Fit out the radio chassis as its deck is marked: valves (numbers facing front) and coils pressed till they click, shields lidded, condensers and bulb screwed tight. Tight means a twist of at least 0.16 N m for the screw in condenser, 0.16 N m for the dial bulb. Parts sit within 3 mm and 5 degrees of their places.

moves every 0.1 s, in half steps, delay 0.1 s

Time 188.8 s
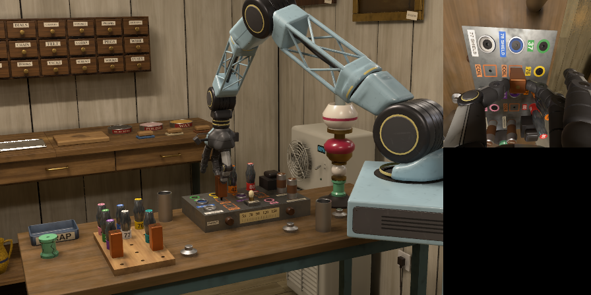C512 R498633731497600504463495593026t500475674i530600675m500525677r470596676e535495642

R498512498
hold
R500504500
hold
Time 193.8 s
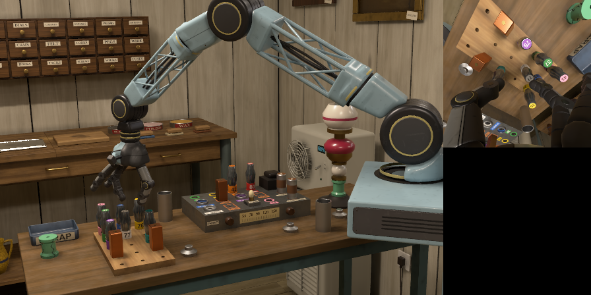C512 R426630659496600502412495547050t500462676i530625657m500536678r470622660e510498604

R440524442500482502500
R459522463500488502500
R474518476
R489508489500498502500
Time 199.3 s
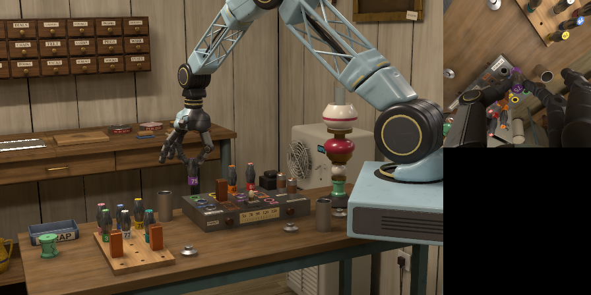C512 R480611707494600502408494538021t500477675i530595676m500521677r470595676e542478628

R600486588500502500500
R600486588
R598492586
R594504584502500500500
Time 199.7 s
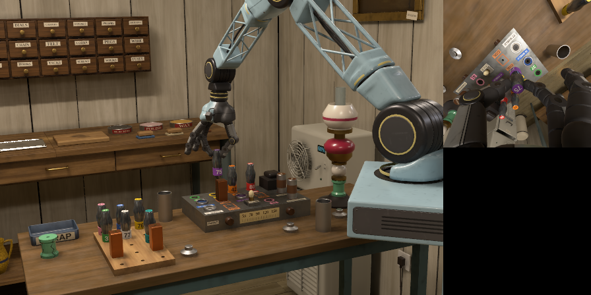C512 R500608725494600502408493539021t500477675i530595676m500521677r470595676e552478637

R583528573
R566556560
R545578539
R523584520
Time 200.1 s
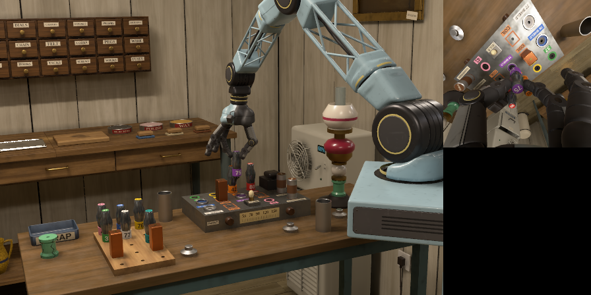C512 R514618738494600502408493538021t500477675i530595676m500521677r470595676e556484648

R508570505
R500546500e487522513
R500524500e490512505
R500510498e496504500
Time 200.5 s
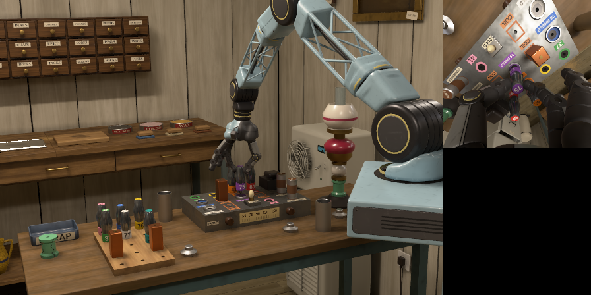C512 R515629739494600502408493538021t500477675i530595676m500521677r470595676e554489651

R500504498e500502500
hold
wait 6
R500504500
R502508498500500502500
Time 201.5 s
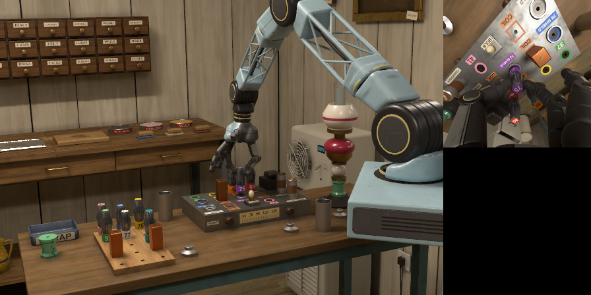C512 R515629738494600503408493538021t500477675i530595676m500521677r470595676e554489652

R502510498
R500506500
R498508500
R500510500
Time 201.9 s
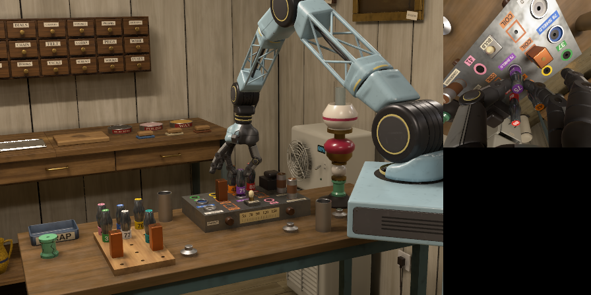C512 R515631738493600503408492539021t500477675i530595676m500521677r470595676e555490652

R502508498
hold
hold
R500508500
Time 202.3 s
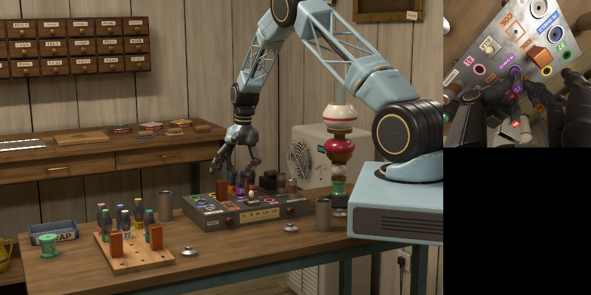C512 R515631738493600503408492538021t500477674i530595676m500521677r470595676e555490652

hold
R500506500
R500500500
R500496500
R500494500
R500492498
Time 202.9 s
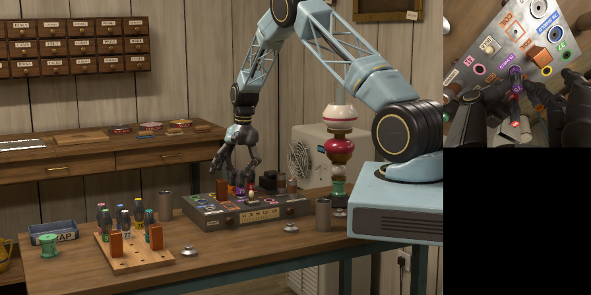C512 R515631738493600503408492539021t500477674i530595676m500521677r470595676e555490652

hold
R500498500
hold
hold
hold
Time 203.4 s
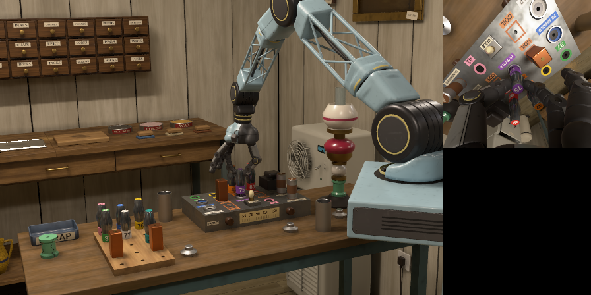C512 R515630738493600503408492538021t500477674i530595676m500521677r470595676e555489652

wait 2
R502502500
R502504498500500498500
R502510498
R498512498
R500508500
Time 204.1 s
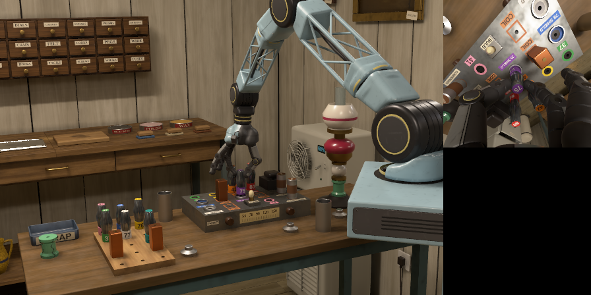C512 R515632738494600503408493538021t500477674i530595676m500521677r470595676e554490652

hold
R500502500
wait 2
R500510500
R500518500
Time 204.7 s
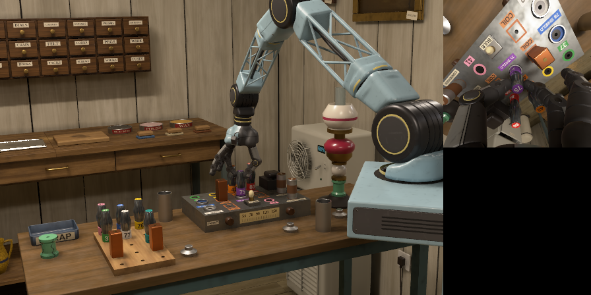C512 R515632738494600503408493538021t500477674i530595676m500521677r470595676e554491653

R500524498
R500526498
R500528498
R500528500
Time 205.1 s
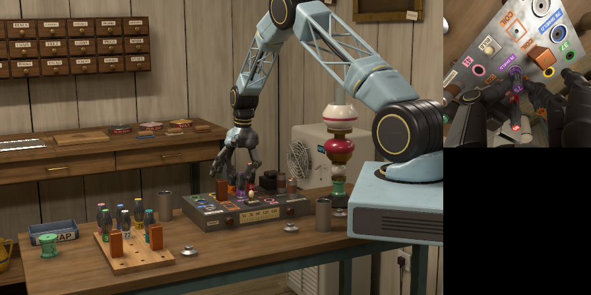C512 R515634738494600503408493538021t500478674i530595676m500522677r470595676e554492654

R500520500
hold
hold
R500512500
R500504500
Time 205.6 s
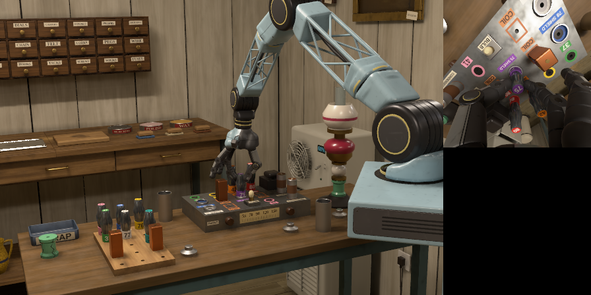C512 R515635738493600503408493538021t500478674i530595676m500522677r470595676e554492654

R500500500
R500498500
R500496500
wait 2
R500498500t500522491m500466484
R500500500t500501500m500499500
Rt500499500m500500501
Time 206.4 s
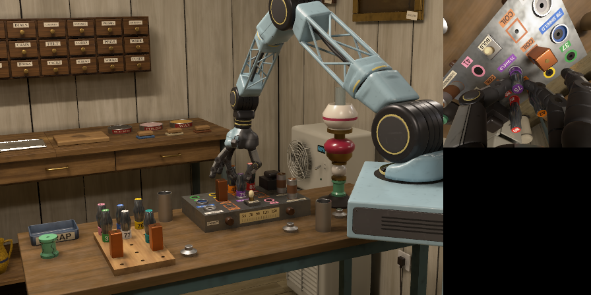C512 R515635738494600503408493538023t500476675i530595676m500522678r470595676e554492653

Rm500500499
Rt500500499m500499499
Rt500500499m500500499
Rt500497500m500502500
Rt500497500m500503500
R500492498t500496500i500502499m500504500r500502499
R498478498t500492500i500514492m500507500r500515492
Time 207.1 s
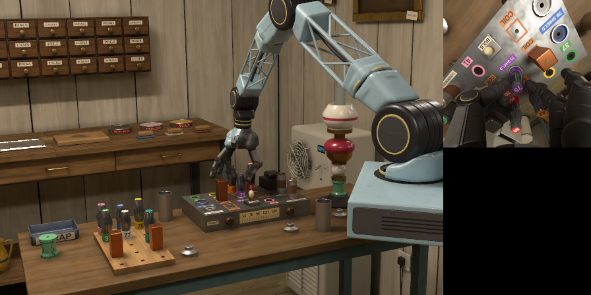C512 R515634738494600503408493538032t500472675i530595676m500527678r470595676e554492653

R485460491t500490501i500520489m500509500r500520489
R465446480t500492501i500518489r500520488
R436452466500502500500i500513491r500516489
R409476452i500511492r500511492
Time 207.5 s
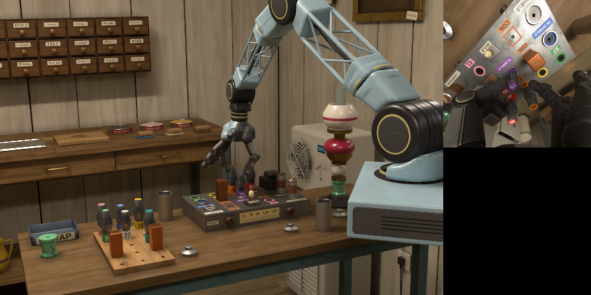C512 R509625735493600503408493539049t500463675i530616664m500535678r470617663e552487648

R390500443498502498500i500508494r500507494e437510460
R382508440500502498500i500505496
R380508438500504500500r500503497
R379508436i500503498
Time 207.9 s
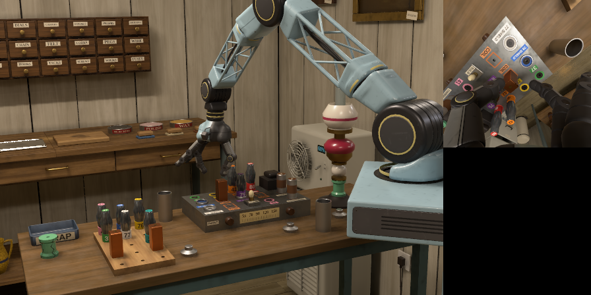C512 R486626722494600503409494541050t500463676i530622659m500536678r470622659e540490640

R382508438500502500500
R380508438500502500500i500502498
R379508436
R381508436500502500500
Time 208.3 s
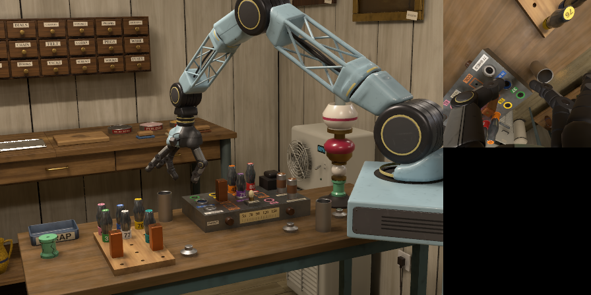C512 R461627709495600502410494542050t500463676i530625657m500536678r470622659e527496633

R382508438500504500500
R380508438
R382508440500502502500
R384508440500502502500
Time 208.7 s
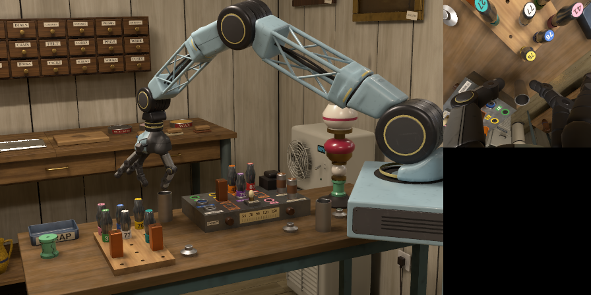C512 R437629697496600502410495544050t500463676i530625657m500536678r470622659e516505626

R396512445
R413524454500502500500
R440530468
R463526480
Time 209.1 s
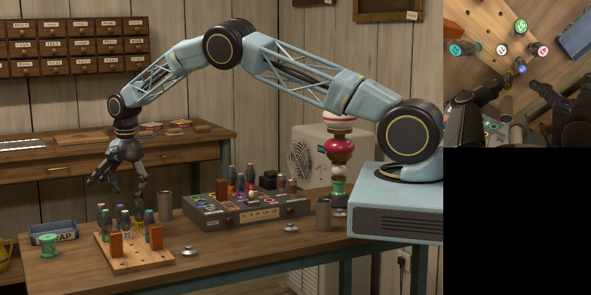C512 R419633687496600502411496546050t500463676i530625657m500536678r470622659e507517621

R479514491
R494506496
hold
hold
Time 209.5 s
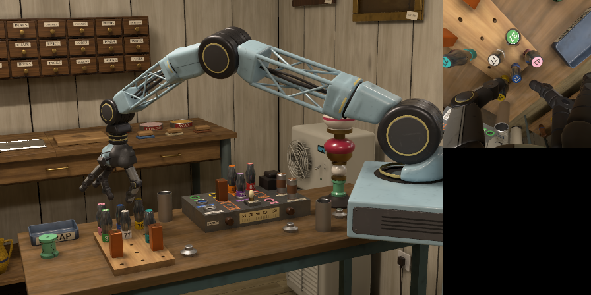C512 R417635685496600502411495545050t500463676i530625657m500536678r470622659e506520621

hold
hold
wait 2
R498514500t500503500m500497500r500503498
R498530500498502500500t500504500m500496500
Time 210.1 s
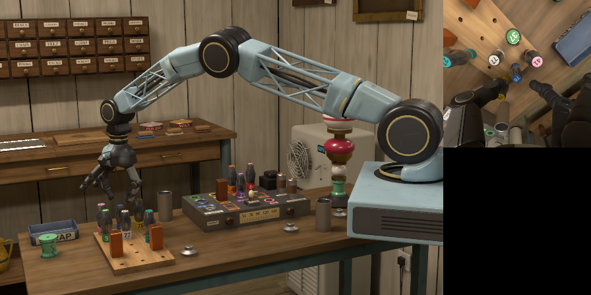C512 R417636685496600502411495545049t500463676i530625657m500535678r470623659e506520621

R498540500t500504500m500496500
R498534500t500504500m500496500
R500526498t500504500m500496500
R500520498t500504500m500496500
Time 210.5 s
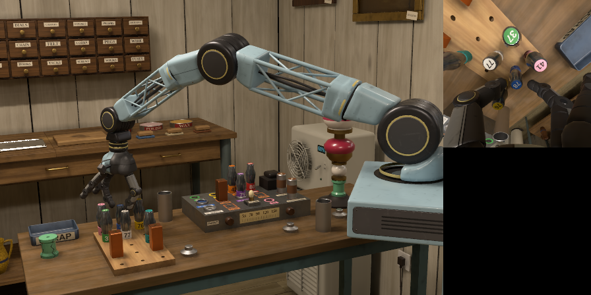C512 R416643685496600502411495546039t500468675i530625657m500530678r470624657e504525622

Rt500504500m500496500
Rt500504500m500496500
Rt500504500m500496500
Rt500504500m500496500
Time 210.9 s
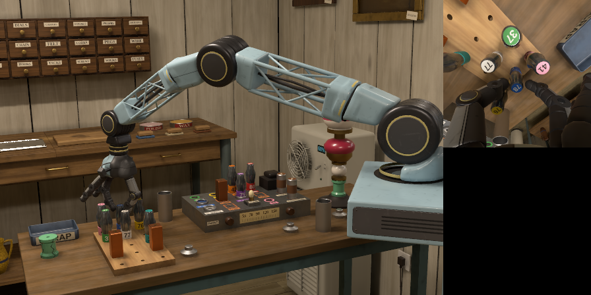C512 R416644685496600502411495546030t500472675i530625657m500526678r470625657e504525623

Rt500504500m500496500
Rt500504500m500496500
Rt500506498i500499501m500490497r500499501
Rt500522491i500494505m500465484r500494505
Rt500537480i500493506m500447465r500493506
Rt500541477i500493506m500443459r500492506
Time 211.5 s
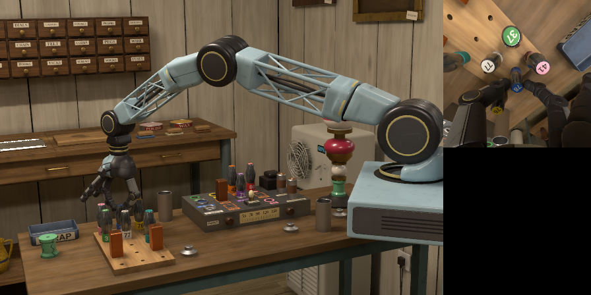C512 R416644685496600502411495546022t500476675i530622659m500521677r470622659e504525623

Rt500542476i500492506m500443458r500492506
Rt500541477i500492506r500492506
R500490500i500492506r500492505
R500480500i500492505r500492505
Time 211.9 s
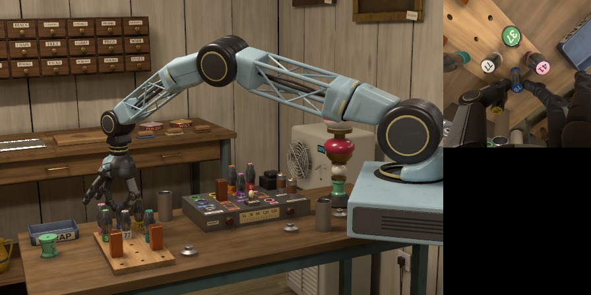C512 R416644685496600502411495546021t500477674i530613666m500521677r470612667e504525623

R500470500i500492505r500492505
R502468500i500493504r500492505
R500478502i500493504r500492505
Ri500494503r500492504
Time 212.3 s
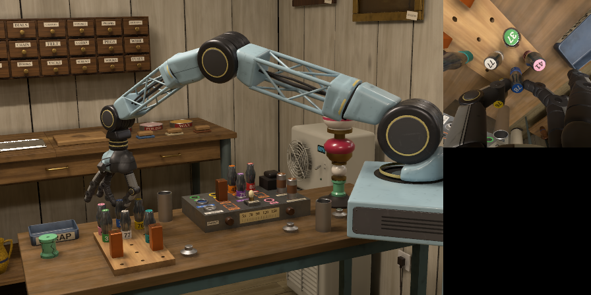C512 R417639685495600502411495546021t500477674i530604672m500521677r470603673e505522622

R500500500
Ri500496502
Ri500496502r500498501
hold
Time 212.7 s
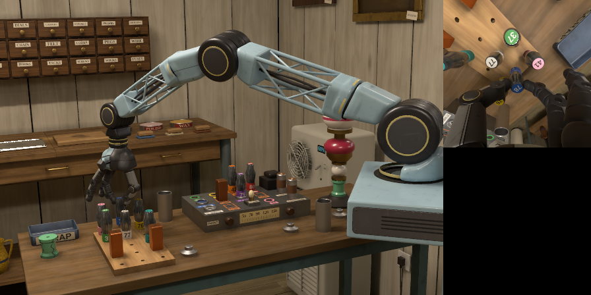C512 R417638685496600502411495546021t500477674i530598675m500521677r470596676e505522622

R500498500
R500484500e500494494
R500464500e501484492
R500430500e509466491
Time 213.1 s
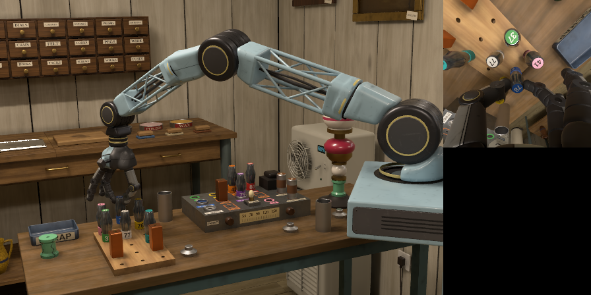C512 R416635685496600502411495546021t500477674i530596676m500521677r470595676e505520621

R504402502e517450491
R519392511e526440494
R540404523e534436500
R571434543e543434511
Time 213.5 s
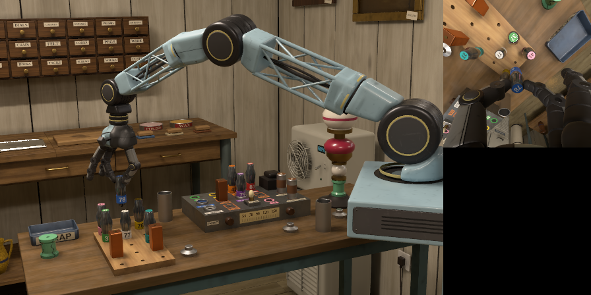C512 R420616687495600502411495546021t500477674i530596676m500521677r470595676e510509620

R598464560e551436521
R615492569498500500500e554446528
R617506570
R619512570
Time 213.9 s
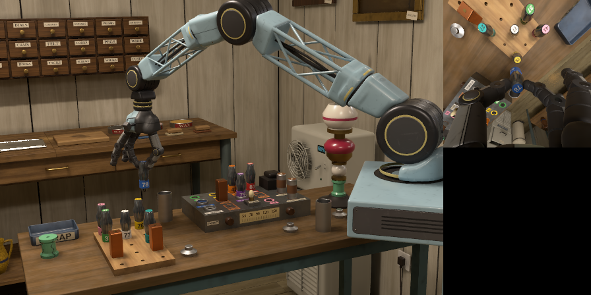C512 R441612701494600501412495546021t500477674i530596676m500521677r470595676e521497625

R617512570500498500500
R619514572
R617516570
R609520565
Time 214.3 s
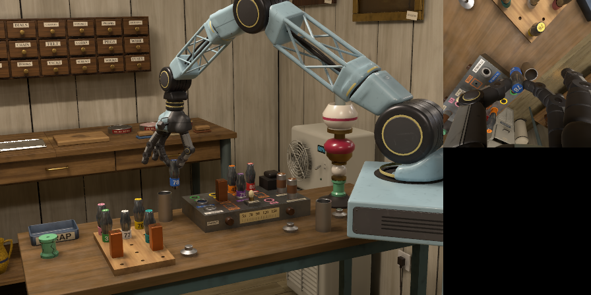C512 R465615715494600501411494545021t500477674i530596676m500521677r470595676e532491633

R596528556
R569548540
R540562523
R517556509
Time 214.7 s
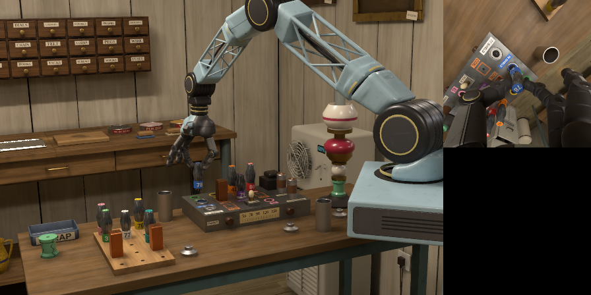C512 R480624724494600501411494545021t500477674i530596676m500521677r470595676e537493641

R506536504
R502516502
R500508500
hold
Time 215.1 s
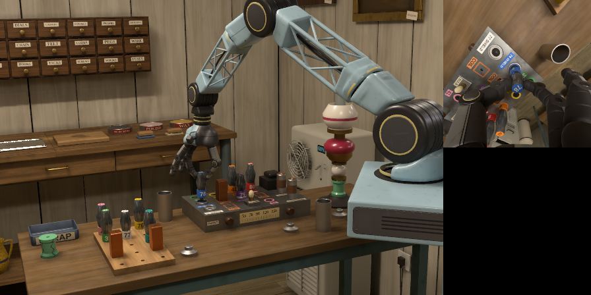C512 R480629725494600501411494546021t500477674i530596676m500521677r470595676e536496642

hold
hold
hold
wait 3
R502504498
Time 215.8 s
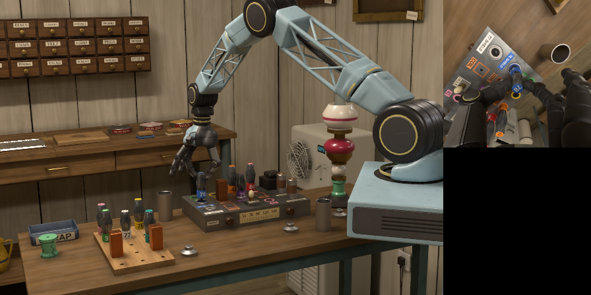C512 R480629725494600501411494546021t500477674i530596676m500521677r470595676e536496642

R502510496
R502510496502500500500
R500508498
R500508498
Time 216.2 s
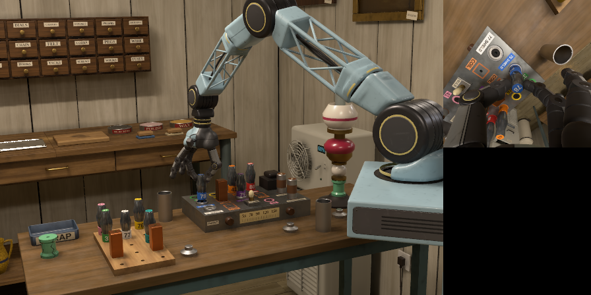C512 R481631724494600502411494545021t500477674i530596676m500521677r470595676e536496642

R500512500
hold
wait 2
R500504500
R500498500
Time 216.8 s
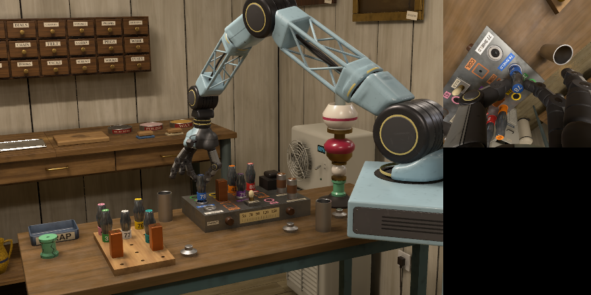C512 R481631724494600502411494545021t500477674i530596676m500521677r470595676e536496642

R500494500
hold
R502494500
hold
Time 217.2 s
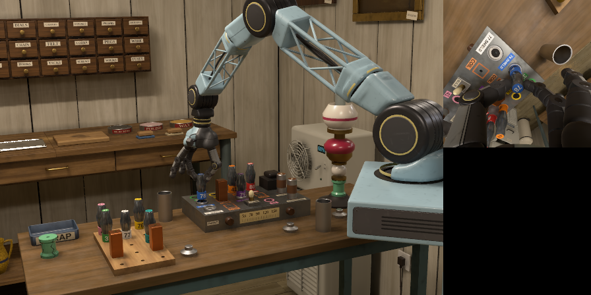C512 R481630724494600502411494545021t500477674i530596676m500521677r470595676e536495642

R500498500
hold
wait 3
R500502498500500502500
R500506498
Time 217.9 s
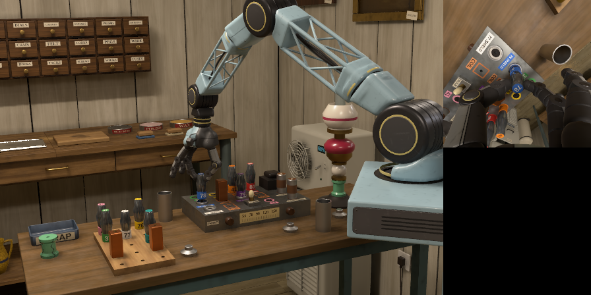C512 R481630724494600502411494545021t500477674i530596676m500521677r470595676e536495642

R502510498500500502500
R500512498
R500510498
hold
